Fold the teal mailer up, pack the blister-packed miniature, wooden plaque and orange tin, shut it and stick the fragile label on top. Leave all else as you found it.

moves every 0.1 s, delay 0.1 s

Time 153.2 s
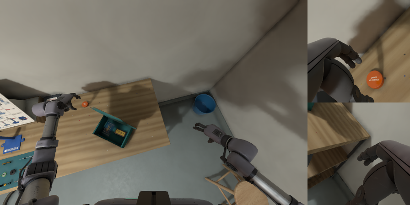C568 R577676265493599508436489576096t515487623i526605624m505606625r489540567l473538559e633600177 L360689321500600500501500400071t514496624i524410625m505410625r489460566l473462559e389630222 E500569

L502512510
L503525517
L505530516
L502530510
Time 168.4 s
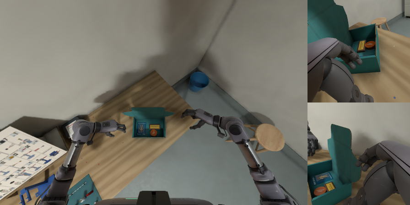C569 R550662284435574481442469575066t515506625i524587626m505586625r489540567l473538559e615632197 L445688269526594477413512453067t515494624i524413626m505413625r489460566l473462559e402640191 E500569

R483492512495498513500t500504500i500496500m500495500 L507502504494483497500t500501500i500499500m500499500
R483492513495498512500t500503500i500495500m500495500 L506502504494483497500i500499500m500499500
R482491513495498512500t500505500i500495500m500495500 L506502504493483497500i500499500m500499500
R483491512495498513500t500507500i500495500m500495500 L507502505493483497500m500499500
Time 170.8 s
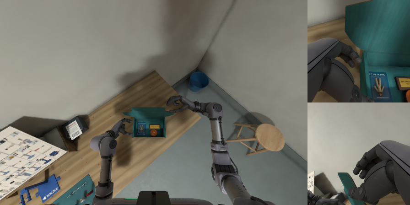C569 R525649300410520462457457580026t515526625i522567625m505567625r489540566l473538560e584649219 L462692278567574499523478405076t515499625i525408626m505408625r489460566l473462559e446648174 E500569

hold
hold
R491500500t500502500i500501501m500501501 L503505500
R483500500t501507499i500499500m500498500r500500499l500500499 L506510500
R479500500t500503499i500500501m500499500 L504511500
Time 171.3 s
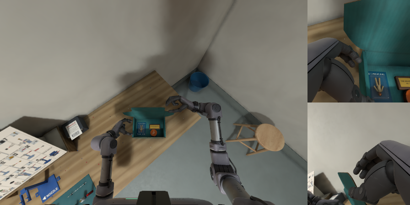C569 R521649300410520462457457580022t515530624i522567625m505567625r489540566l473538559e580651219 L463695278567574499523478405076t515499625i525408626m505408625r489460566l473462559e448648174 E500569

R480500500t500502500i500499500 L501510500
R487500500t501509498i500495499m500496499r500500499l500500499
Rt500499500i500497499m500499500r500500501l500500501
Rt500502500i500497500m500499500l500500501 Lt496497500
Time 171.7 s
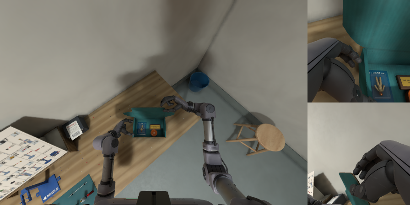C569 R516649300410519462457457580014t516535623i522564625m505564625r489540565l473538559e574652218 L463696278567574499523478405079t518502624i525408626m505408625r489460566l473462559e448648175 E500569

Rt499497501i500500501m500500501 Lt495496500
Rt500502501i500497501m500496501
Rt500503500i500495500 Lt494495500
Rt500504500i499494500m500494500 Lt493495500
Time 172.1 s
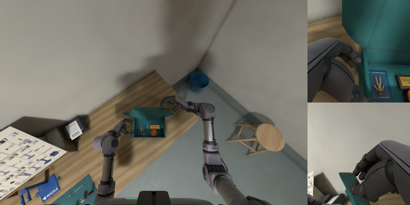C569 R516649300410520462457457580011t515534624i522560626m505561626r489540566l473538560e574652218 L463696278567574499523478405079t518501624i525408626m505408625r489460566l473462559e448648175 E500569

Rt500504500i499493499m500494499 Lt493494500
Rt500499500i500499499m500494499
Rm500495500 Lt493493501
Rm500496500 Lt492493501
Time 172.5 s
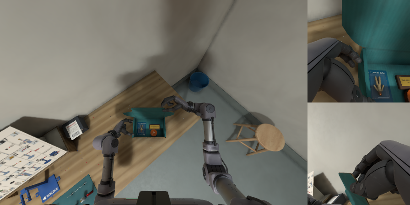C569 R516649300410520462457457580008t515534624i522559625m505554625r489540566l473538560e574652218 L463696278567574499523477405079t517501624i525408626m505408625r489460566l473462559e448648175 E500569

R500500500m500496500
Rt501514496i499494498m500496497r500500498l500500499 Lt492492500
Rt503527490i499487496m500491494r500500497l500500497
Rt504535483i499482493m500487491 Lt492492500
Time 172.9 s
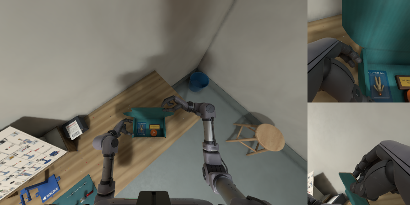C569 R516649300410520462457457580001t516538624i521558625m505551623r489540564l473538558e574652218 L463695278567574498523477405078t516501624i525408626m505408625r489460566l473462559e448648175 E500569

R500500499501500500500t504531484r500500497 Lt492492500
R501499494508500500500t504532484i498481492m500486492r500500497l500500498 Lt492491500
R501499488516500500500t503531484l500500498 Lt491491500
R501500486519499499500r500500497l500500498
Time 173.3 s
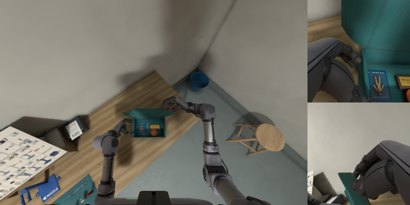C569 R516649297409525467458446573000t516539624i521558625m505550624r489540561l473538555e575652216 L463695278568574498523477405078t516500624i525408626m505408625r489460566l473462559e448648175 E500569

R501501486520499499500l500500498 Lt491490500
R501503486520499500500
R501504486520499500500m500488492r500501497l500501498 Lt491490499
R500506487520499499500 Lt491490499
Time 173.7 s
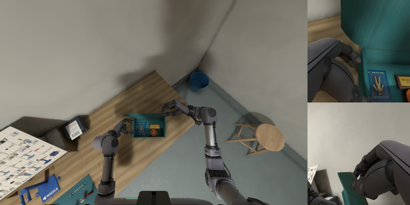C569 R516650291409533475459427555000t518539623i521559626m505549623r488541558l473538553e577652212 L463695278568574498523477406078t516500624i525408626m505408625r489460566l473462559e448648175 E500569

R500507487519499499500 Lt491489499
R500509489519499499500t500530484i498479490m500490494r500501499l500501498
R500510491520499499500 L500505499
R500511493520499498500 Lt490489500
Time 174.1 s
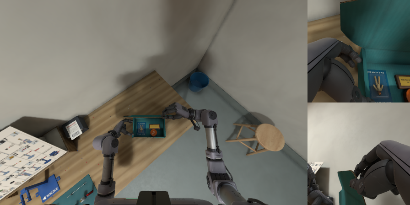C569 R516652288409538485459416535000t520541623i522560626m505548622r488542556l472539551e578652209 L463695278568574499523477406078t516500624i525407626m505408625r489460566l473462559e448648175 E500569

R500512493520499498500t497527486i498477490r500501499l500501499 Lt490488500
R500513494520499498500
R500514494520499498500t495526487m500489494
R499515495519499498500 Lt490487500i500500499
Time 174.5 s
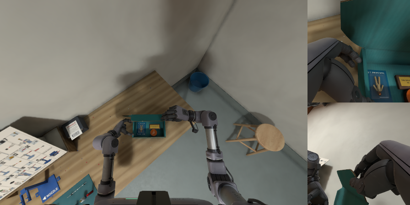C569 R517655286409541497459409509000t521542623i521558625m505550622r488543555l472540550e578652209 L463695278568574499523477406079t516501624i525408626m505408625r489460566l473462559e448648175 E500569

R499515496519499498500 Lt490486500
R499515497519499498500t494527486i498481491m500489495
R499515498519499498500
R499514499518499498500t494529485i499484492m500486493 Lt490485500
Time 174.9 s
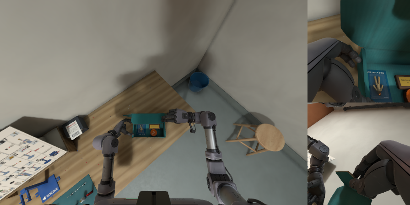C569 R517660285409540511459411479000t518540623i521555624m505553624r488543555l472540550e577652209 L463695278568574498523476406079t515501624i525407625m505408625r489460566l473462559e448648175 E500569

R500513500518499498500 Li500501501
R500512501519499498500
R500512501519499498500t497529485i499485493m500483490 Lt490485500
R500512502519499498500 Lt490484500
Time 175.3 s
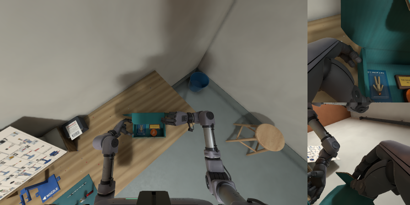C569 R517664285409535521459421455000t517540623i521554624m505553624r488543555l472540550e576652210 L463695278568574498523477406078t515500624i525407625m505408625r489460566l473462559e448648175 E500569

R500513503519499498500
R500512505519500498500
R500511505519500497500
R500511505519500497500 Lt490484500
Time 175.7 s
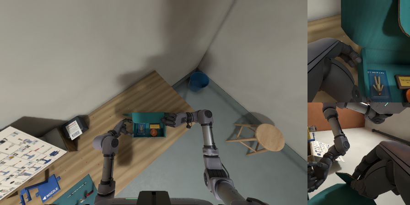C569 R517667287409528529459435436000t516540623i521554624m505553624r488543555l472540550e575652213 L463695278568574498523476406078t515500624i525407625m505408625r489460566l473462559e448648175 E500569

R500511506518500498500 Lt490483500
R500510507519500498500
R500509507517501497500t498529485i499487494m500482490
R500506505511501497500
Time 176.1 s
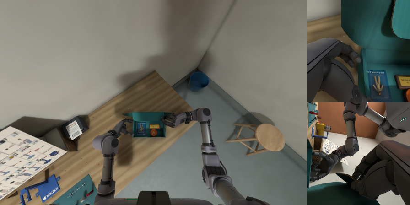C569 R516670290409518536459456420000t514539623i521553623m505553624r488543555l472540550e573652216 L463695278568574498523476406078t515500625i525407625m505408625r489460566l473462559e448648175 E500569

hold
Lt489483499
hold
Rt499523489i499491496m500486492 Lt489482499
Rt499508497i500497499m500495498 Li500502500
Rt500499500i500501500m500501500
hold
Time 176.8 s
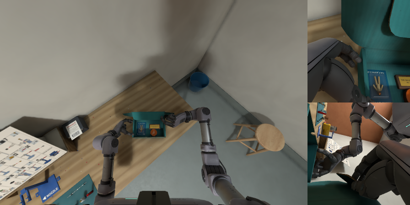C569 R516670290409518537459458419001t514538624i521554624m505553624r488543555l472540550e573652217 L463695278568574498523476406078t515500624i525407625m505408625r489460566l473462559e448648175 E500569

Ri500501500m500502500
Rt500499500
Rt500497500i500502500m500503500
Rt501494500i500505500m500506500r500499503l500499503 Lt490481499
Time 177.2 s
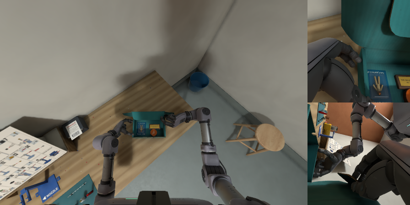C569 R517671290409519537458458419004t514537624i521557624m505555624r488543555l472540550e573652216 L463695278568574498523476406078t515500624i525407625m505408625r489460566l473462559e448648175 E500569

Ri501507500m500506501r500497506l500499504
Ri501507501r500498507l500499504
R500500500499500500500t500498501i501507501m500504501r500498506l500499505 Li500503501
R500497496492500500500t500498501i501506501r500500505l500499504
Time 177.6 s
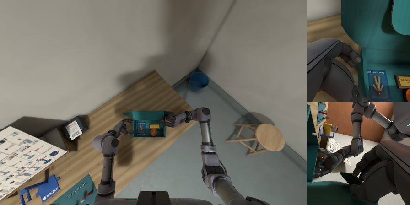C569 R517671290409520537458458420018t515531624i522566625m505562625r489540563l473539555e573652216 L463695278568574498523476406078t515500624i525407625m505408625r489460566l473462559e448648175 E500569

R499493492485500500500t500497500i500505500m500503500r500500503l500499504
R499490491481500500500m500502500
R500488491480500500500m500502500r500500501
R500487493481500500500
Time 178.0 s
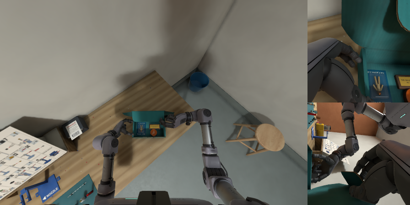C569 R516668287409528532458442431025t514528624i523572625m505565625r489540565l473538559e575652213 L463695278568574498524476406077t515499624i525407626m505408625r489460566l473462559e448648175 E500569

R500486494481500501500t501499500i500497500m500502500 Li500503500
R500486496481500501500i500496500m500501500
R502486498481500500500t500498500m500501500
R508487500480500500500i500497500
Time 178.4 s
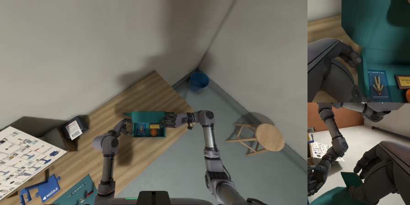C569 R517662285409535523458424450025t515528624i522569625m505567625r489540566l473538559e577652210 L463695278568574498524476406077t515499624i525408626m505408625r489460566l473462559e448648175 E500569

R515490501481500500500 Lt489482499
R525494502481500500500 Li500502500
R531498502481500501500t500499500i500501500m500501500 L500504499
R526502504482500503500 L499495500504503501500
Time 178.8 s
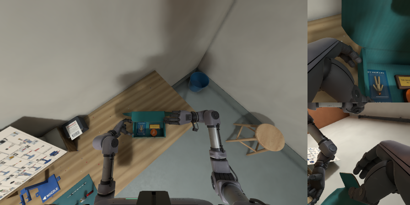C569 R525658285409541511457413474026t515526624i522567625m505567625r489540566l473538559e588649210 L463695278568573498524476406077t515499624i525408626m505408625r489460566l473462559e448648175 E500569

R516505507482500504500t500499500i500502500m500502500 L497487502506504500500
R511506511482500505500 L495490506509507498500t494488499
R511505514482500505500t500498500i500502500m500502500 L497496509512510497500t504504500i500499500
R512505517482500505500 L498499511513511496500t509514501i500498500
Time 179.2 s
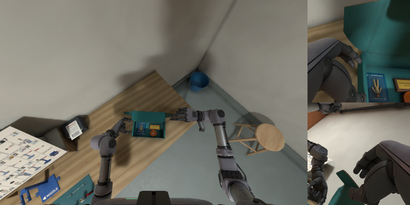C569 R532660288407537500463407499029t515525624i522569625m505569625r489540566l473538559e590648214 L462691280569572499516484403060t505483624i524410626m505408625r489460566l473462559e440648175 E500569

R512504519481500504500 L498499511513510495500t509515501
R511504520482501504500i500501500m500501500 L497501510511509495500
R511504520482501504500t500499500i500501500m500501500 L497503508510509496500
R509504521482501504500 L498503505506505498500
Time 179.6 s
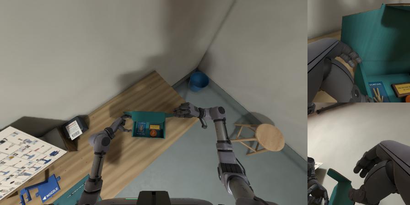C569 R537661296405529492469408525032t515523624i523571625m505570625r489540566l473538559e590647222 L461691284574568501500501400076t515498625i525408626m505408625r489460566l473462559e427648179 E500569

R508504521482502504500t500498500i500501500m500501500
R508505521481502504500
R507505521481502503500i500501500m500501500
R505504520482502503500m500501500
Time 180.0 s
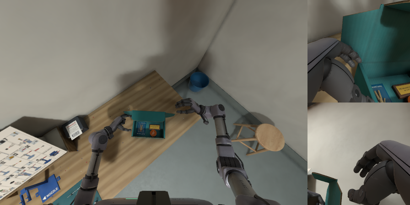C569 R541663304403520486475417550035t515522624i523572625m505571625r489540566l473538559e589646228 L461692285574567502498505400076t515499625i525408626m505408625r489460566l473462559e426647180 E500569

R504505519481503503500i500501500m500501500
R503505517481503503500
R501505515482502503500t500499501i500501500m500501500
R499505514482502503500
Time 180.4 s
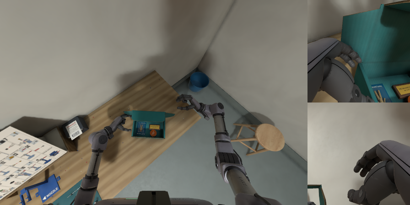C569 R542665313402511485481435574036t515521624i523573625m505573625r489540566l473538559e588645231 L461692285574567502498505400076t515499625i525408626m505408625r489460566l473462559e427647180 E500569

R498506513481503503500
R496507510481503503500
R495507508481503503500t501499500i500501500m500501500
R493507507481503503500
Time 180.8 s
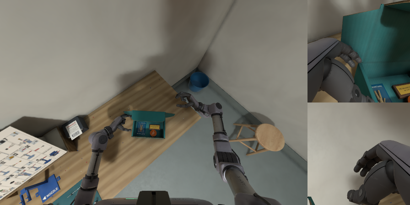C569 R541667318401502487487457590038t515521625i523573625m505573625r489540566l473538559e586646230 L461692285574567502498505400076t515499625i525408626m505408625r489460566l473462559e427647180 E500569

R492507505481503503500
R490508502482503503500
R489508501482503502500
R487509499481503502500 L500500500
